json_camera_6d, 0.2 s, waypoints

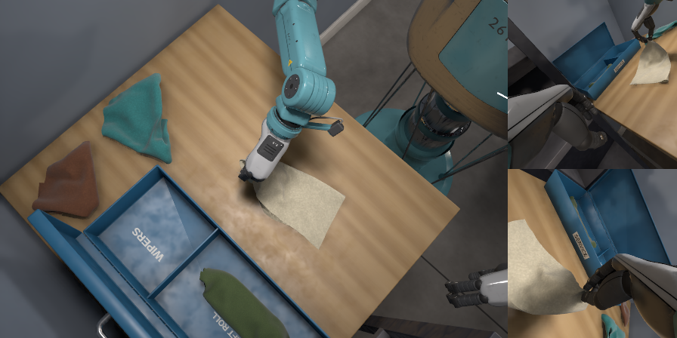R 1 -4 861, -24 14 96, -52 82 -25, 0, tips 16 37 124, 22 52 125, 4 52 126. L 377 203 761, -22 23 95, 90 -33 29, 36, tips 15 -21 124, 21 -73 125, 4 -73 125. Base. Camera 1773, 1 -29 -96
{"right": {"position": [0.001, -0.004, 0.861], "rotation": [0.822, 0.556, 0.124, -0.516, 0.819, -0.253], "gripper": 0.000, "thumb": [0.016, 0.037, 0.124], "index": [0.022, 0.052, 0.125], "middle": [0.004, 0.052, 0.126]}, "left": {"position": [0.377, 0.203, 0.761], "rotation": [-0.378, -0.916, 0.137, 0.900, -0.328, 0.285], "gripper": 0.036, "thumb": [0.015, -0.021, 0.124], "index": [0.021, -0.073, 0.125], "middle": [0.004, -0.073, 0.125]}, "base": [0.000, 0.000, 0.000]}

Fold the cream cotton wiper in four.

{"right": {"position": [-0.001, -0.002, 0.866], "rotation": [0.825, 0.554, 0.112, -0.515, 0.818, -0.256], "gripper": 0.000, "thumb": [0.017, 0.054, 0.119], "index": [0.020, 0.043, 0.121], "middle": [0.004, 0.047, 0.123]}, "left": {"position": [0.377, 0.204, 0.762], "rotation": [-0.376, -0.917, 0.134, 0.899, -0.326, 0.292], "gripper": 0.037, "thumb": [0.015, -0.021, 0.124], "index": [0.021, -0.073, 0.125], "middle": [0.004, -0.073, 0.125]}, "base": [0.000, 0.000, 0.000]}
